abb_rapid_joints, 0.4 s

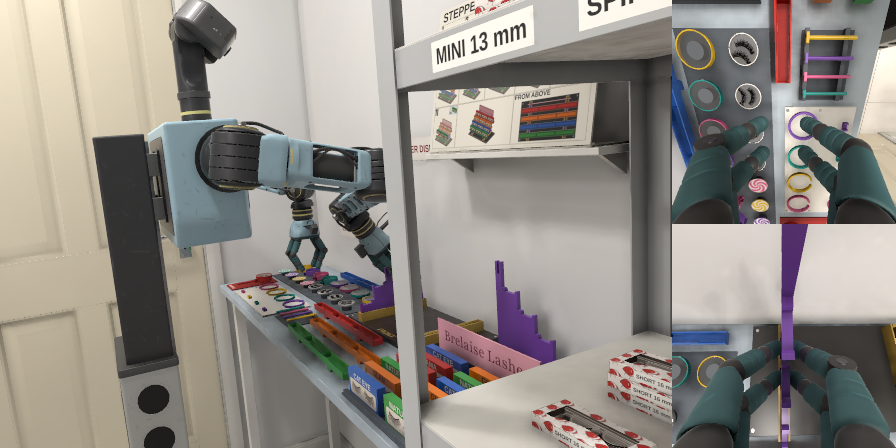R joints 79 3 -104 84 -135 75 3, 525 61 121, 56 -3 -83, -1 -100 3, 2, tips 19 -7 131, 19 11 131, -19 10 131, -19 -8 131. L joints 86 78 -106 125 -102 74 -131, 369 297 123, 0 -1 -100, -100 1 0, 32, tips 19 24 131, 19 -24 131, -19 -24 131, -19 24 131. Torso joints 782. Base. Camera -145 -1118 451, 39 91 -14, 91 -41 -9
T_ROB_R: MoveAbsJ [79.4,2.8,-103.9,84.0,-134.6,75.4,2.9], vmax, fine, tool0;
T_ROB_R: g_MoveTo 1.6;
T_ROB_R: Set_thumb [18.6,-7.2,131.2];
T_ROB_R: Set_index [18.6,10.5,131.1];
T_ROB_R: Set_middle [-18.6,10.1,130.9];
T_ROB_R: Set_ring [-18.6,-7.8,130.7];
T_ROB_L: MoveAbsJ [85.8,77.7,-105.8,124.9,-102.3,74.0,-131.4], vmax, fine, tool0;
T_ROB_L: g_MoveTo 31.7;
T_ROB_L: Set_thumb [18.6,24.0,130.8];
T_ROB_L: Set_index [18.6,-23.9,130.9];
T_ROB_L: Set_middle [-18.6,-23.9,130.9];
T_ROB_L: Set_ring [-18.6,23.8,131.0];
Set_torso [782.2];
Set_base [0.0,0.0,0.0];

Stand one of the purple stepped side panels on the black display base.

T_ROB_R: MoveAbsJ [78.5,2.0,-103.1,79.8,-131.5,73.9,-1.0], vmax, fine, tool0;
T_ROB_R: g_MoveTo 0.0;
T_ROB_R: Set_thumb [18.6,10.1,122.9];
T_ROB_R: Set_index [18.6,-20.1,112.2];
T_ROB_R: Set_middle [-18.6,-18.7,113.7];
T_ROB_R: Set_ring [-18.6,18.0,114.0];
T_ROB_L: MoveAbsJ [85.8,77.8,-105.8,125.0,-102.4,74.1,-131.3], vmax, fine, tool0;
T_ROB_L: g_MoveTo 31.8;
T_ROB_L: Set_thumb [18.6,24.1,131.2];
T_ROB_L: Set_index [18.6,-24.0,131.5];
T_ROB_L: Set_middle [-18.6,-24.1,131.5];
T_ROB_L: Set_ring [-18.6,23.9,131.2];
